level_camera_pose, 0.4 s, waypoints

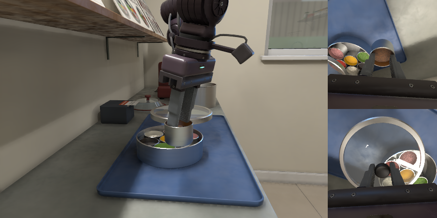R 52 162 692, 1 100 0, 39 0 -92, 31. L 30 124 430, -16 98 13, -61 0 -79, 32. Base. Camera 280, 0 24 97, 100 1 0
R513540423501600500539500408031 L507531358484598513439500421032 B500500500

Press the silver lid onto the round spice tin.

R504542405500600500539500408000 L506531352484598513439500420069
